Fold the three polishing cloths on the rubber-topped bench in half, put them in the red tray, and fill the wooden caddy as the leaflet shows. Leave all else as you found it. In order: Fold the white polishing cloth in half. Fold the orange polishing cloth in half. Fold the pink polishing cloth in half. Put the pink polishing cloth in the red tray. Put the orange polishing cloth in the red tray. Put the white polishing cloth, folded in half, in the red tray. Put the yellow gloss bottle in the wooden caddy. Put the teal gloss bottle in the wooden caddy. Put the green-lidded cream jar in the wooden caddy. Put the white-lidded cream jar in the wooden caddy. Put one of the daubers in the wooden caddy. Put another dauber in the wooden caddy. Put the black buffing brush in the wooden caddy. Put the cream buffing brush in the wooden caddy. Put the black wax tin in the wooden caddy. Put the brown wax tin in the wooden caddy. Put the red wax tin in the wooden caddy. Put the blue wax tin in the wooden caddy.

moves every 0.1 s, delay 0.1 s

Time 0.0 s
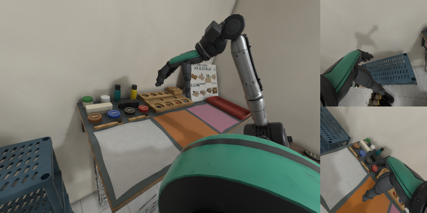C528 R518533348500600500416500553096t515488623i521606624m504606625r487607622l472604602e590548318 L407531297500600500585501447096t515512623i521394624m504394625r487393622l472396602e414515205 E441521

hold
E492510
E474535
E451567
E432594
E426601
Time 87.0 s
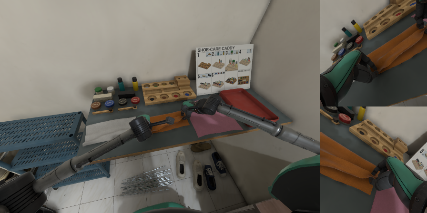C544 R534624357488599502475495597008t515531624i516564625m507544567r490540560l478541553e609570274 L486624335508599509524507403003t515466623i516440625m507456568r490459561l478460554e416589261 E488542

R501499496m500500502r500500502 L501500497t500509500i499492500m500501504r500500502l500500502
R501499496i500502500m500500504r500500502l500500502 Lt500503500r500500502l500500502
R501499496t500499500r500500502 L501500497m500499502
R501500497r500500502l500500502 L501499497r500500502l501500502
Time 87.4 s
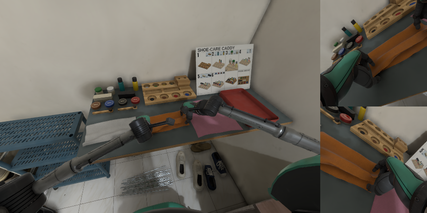C544 R534624356488599502475495597028t515517624i515576626m507544571r490540563l478540557e610569274 L487624334508599509524507403022t515479624i515428625m507457573r490459564l478460557e416589261 E488542

R501500497r500500502 L501499497
R500500496r500500502 L500500498r500501501l501500501
R501499496l501500501 L500500498e498498501
R501499496 L500500497
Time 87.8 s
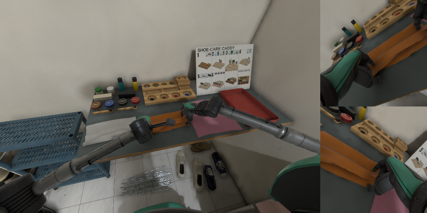C544 R535624354488599502475495597028t515517624i515576626m507543574r490540566l478540559e611568273 L487624333508599509524507403022t515479624i515428625m507457574r490460566l479461559e415589261 E488542

R501500496l501499501 L501499497l500500501
R501500496 L501500497
R501500497 L501500497
R501499497
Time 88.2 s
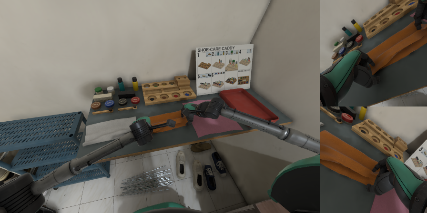C544 R535624353488599503475494597028t515517624i515576626m507543574r490540566l479539560e612568272 L487624332508599510524507403022t515479624i515428625m507457574r490460566l479461560e415589261 E488542

hold
L500499499
hold
hold
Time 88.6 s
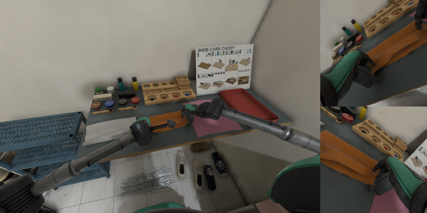C544 R535624352488599503475494597028t515517624i515576626m507543574r490540566l479539560e612567272 L487624332508599509524507403022t515479624i515428625m507457574r490460566l479461560e415589260 E488542

hold
R500495500t500495500i499505499 L501495501t500506500i500494500
R500490500t500489500i499511499 L501490501t500512500i500488500
R501484501t500486500i500514500 L501484502t500516500i500484500
R503481502 L502482503499499500500t500514500i500487500
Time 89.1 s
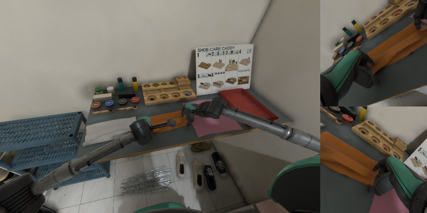C544 R535622352488599503475494597038t515510624i514583625m507543574r490540566l479539560e612566272 L488622332508599510524507403034t515487624i515419625m507457574r490460566l479461560e415588261 E488542

R504480504499498499500 L503481507499498500500i500492500
R506482508499496499500 L505482510499496499500
R509484517498494499500 L509484516498493499500
R512485526498492500500 L513485522497491499500
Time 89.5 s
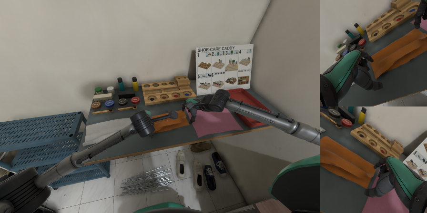C544 R537614355489599501471496596050t515502624i515591626m507543574r490540566l479539560e613563274 L489615335509599508528506404050t515498624i515409625m507457574r490460566l479461560e420587266 E488542

R515487537498490499500 L518486529497490499500e533488526
R517489544498490499500 L521489533497490499500
R515491541498492499500 L520491531498492499500
R512494532499494500500e486501518 L515494524498494500500
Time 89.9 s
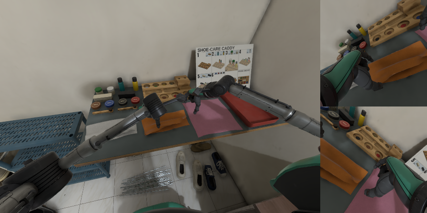C544 R543609369490599496459500591050t515502624i515591626m507543574r490540566l479539560e607564281 L497609346509599505541501409051t515498624i515409625m507457574r490460566l479461560e434582275 E488542

R507497518 L508497513
hold
hold
hold
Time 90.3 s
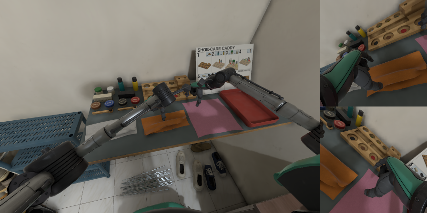C544 R546608375490599495455500589050t515502624i515591626m507543574r490540566l479539560e605564284 L500608351509600504544500410051t515498624i515409625m507457574r490460566l479461560e438580277 E488542

hold
B500499496
B500498484
B500496466
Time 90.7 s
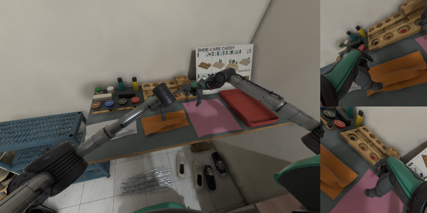C544 R546608375490599495455500589050t515502624i515591626m507543574r490540566l479539560e607564283 L500608351509600504544500410051t515498624i515409625m507457574r490460566l479461560e439580278 E488542

B501493450
R501499500500500500500 B501491437
B501490430
B500490428
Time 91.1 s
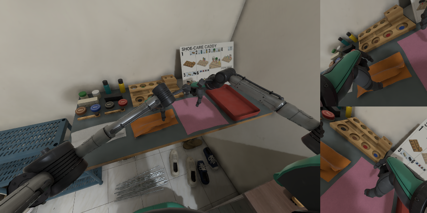C544 R546608375490599495455500590050t515502624i515591626m507543574r490540566l479539560e607564281 L500608351509600504544500410051t515498624i515409625m507457574r490460566l479461560e440580279 E488542

B501491433
B500492442
B500494457
B500496475
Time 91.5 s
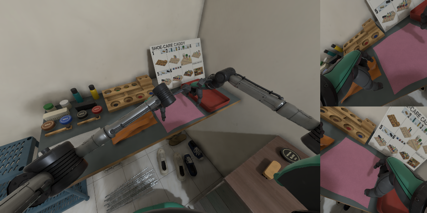C544 R546608375490599495455500590050t515502624i515591626m507543574r490540566l479539560e605564284 L500608351509600504544500410051t515498624i515409625m507457574r490460566l479461560e438580277 E488542

L499499500
hold
hold
hold
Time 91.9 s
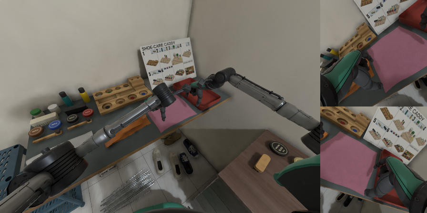C544 R546608375490599495455500589050t515502624i515591626m507543574r490540566l479539560e606564284 L500608351509600504544500410051t515498624i515409625m507457574r490460566l479461560e438580277 E488542

R501500499
hold
hold
hold
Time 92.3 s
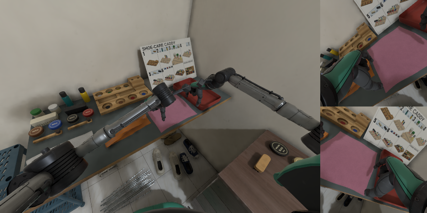C544 R546608375490599495455500589050t515502624i515591626m507543574r490540566l479539560e605564284 L500608351509600504544500410051t515498624i515409625m507457574r490460566l479461560e438580277 E488542

R500506500500499500500t500502501i500498500 L500506498500499500500t500498500i500502500
R500513500500498500500t500506500i500497500 L502513497500498500500t500495500i500505500l500500499
R500522499500497500500t500502500i500499500 L503522495500497500500t500498500i500502500l500501500
R500525499500496500500t501504500i500497500 L504525495500496500500
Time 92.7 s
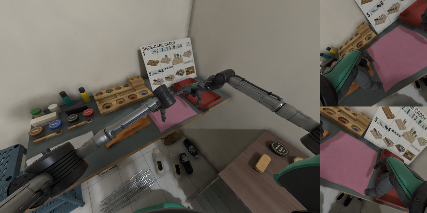C544 R546612375490599495454500589046t515506624i515589626m507543574r490540566l479539560e605566284 L500612350509600504546500411046t515495624i515412625m507457574r490460566l478461559e439582276 E488542

R501526499500496500500t500498500i500501500 L503526495500495500500
R500522500501496500500 L502522495501495500500l501500500
R500517500501497500500 L501517496501496500500
R500513499500497500500 L501513498
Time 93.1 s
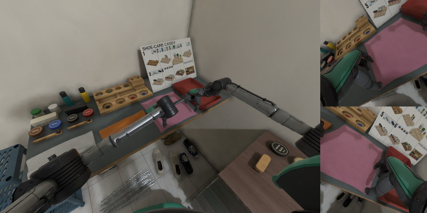C544 R546621375491599495449500586046t515505624i515589626m507543574r490540566l479539560e603569283 L501621348509599505551500414047t515496624i515411625m507457574r490460566l479461560e441585273 E488542

R500509499 L501510500500499499500
R500508500 L500508500
R500506500 L499506500500499500500
R500505500 L499504500
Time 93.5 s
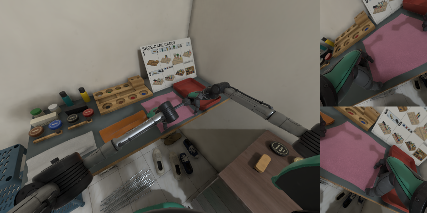C544 R546625375491599494447500585047t515505624i515589626m507543574r490540566l479539560e603570283 L501625348509599505553500415047t515496624i515411625m507457574r490460566l479461560e441586273 E488542

L500503499
R500503499
hold
hold
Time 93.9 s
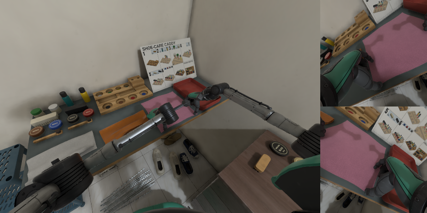C544 R546626375491599494447500585046t515505624i515589626m507543574r490540566l479539560e602570284 L501626348509599506553501415046t515494624i515411625m507457574r490460566l479461560e442586273 E488542

Rt500505500i500496500 Lt500495500i500506500
hold
Ri500496500
Rt500505500i500495500 Lt500495500i500506500
Li500506500
Ri500495500 Lt500496500
Rt500505500i500495500 Lt500496500i500506500
Lt500496500i500506500
Ri500495500 Lt500496500i500506500
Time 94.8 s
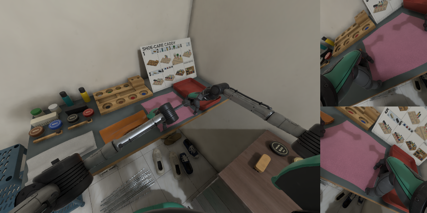C544 R546626375491599495447500585043t514507624i515586625m507543574r490540566l479539560e602570284 L501626348509599506553501415039t515490624i515415625m507457574r490460566l479461560e442586273 E488542

Rt501505500i501495500 Lt500496500
Ri501494500 Li500506500
Ri500494500 Lt500496500
Rt500501500
Lt500496500i500506500
Ri500495500
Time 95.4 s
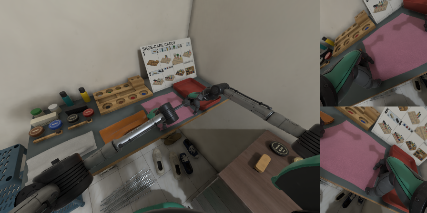C544 R546626375491599495447499585042t514507624i515584625m507543574r490540566l479539560e603570283 L501626348509599506553501415034t515486624i515418625m507457574r490460566l479461560e442586272 E488542

Ri500495500 Lt500496500i500501500
hold
Ri500495500 Lt500496500
Ri501499500
Rt501505500i501495500l500500499 Lt500496500
Rt501510500i501491499m500500497r500500497l500500498
Rt501512500i501488499l501500497 Lt500496500i500501500
Rt501512500i501489499m500500497r500500497 Lt500496500
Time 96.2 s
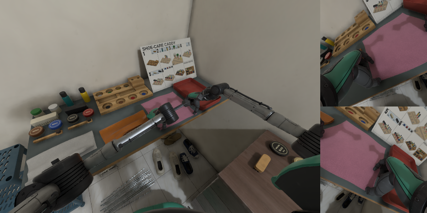C544 R546626375491599495447500585036t515510624i515577625m507543572r490540564l479539558e602570284 L501626348509599506553500415032t515483625i515416625m507457574r490460566l479461560e442586273 E488542

R500503500t500512500i500492500m500500497r500500497l501501497 L500502501t500496500
Rt500512499i500494500m500500497r500500497 Lt500496500
Rt500513499i500495500m500500497r500500497l500500498 Lt500496500
Rt500513499i500494499m500500497r500500497l500500498
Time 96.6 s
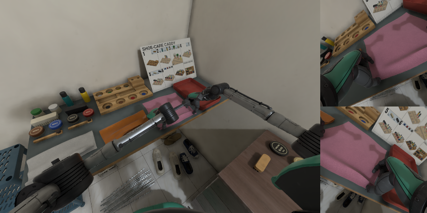C544 R546626375491599494447500585025t515517624i516570625m507544568r490540561l479540555e602570284 L501626348509599506553500415031t515483625i514416625m507457574r490460566l479461560e442586273 E488542

Rt501511499i501493499m500500497l500500498 Lt500495499
Rt500510499i500493499m500500497r500501497l500501498
Rt500511498i500495499m500500497l500501498
Rt500511498i500496499m500501498 Lt500497500
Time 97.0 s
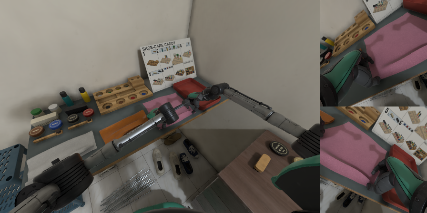C544 R546626375491599494447500585017t516521624i516562624m507544564r490541558l479540552e602570284 L501626348509599506553500415028t515479624i514416625m507457574r490460566l479461560e442586273 E488542

Rt500511498i500497499r500501499l500501499
Rt499497501i499502502m499500511r500500509l500499508 Lt500498500
Lt500497500
Ri499501502
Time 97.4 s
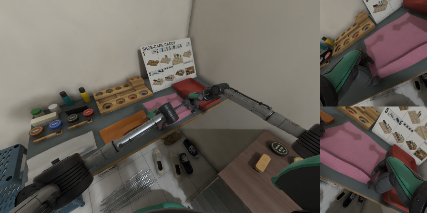C544 R546626375491599494447500585013t516525624i516562624m506543569r491540561l479540555e602570284 L501626348509599506553500415027t515478624i514417625m507457574r490460566l479461560e442586273 E488542

Ri500498501
R500500501i500498501 L500500501t500496500
Ri500497500
Ri501495500 Lt500496500
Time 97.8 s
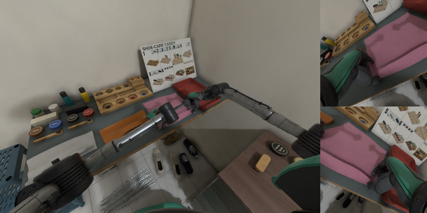C544 R546625375491599494447500585015t515522624i516559625m506544574r490541566l478540560e602570284 L501626348509599506553500415025t515476625i514417625m507457574r490460566l479461560e442586273 E488542

Ri501495500 Lt500496500
Ri501495500 Lt500496500
Ri501494500 Lt500496500
Ri501494499 Lt500495500
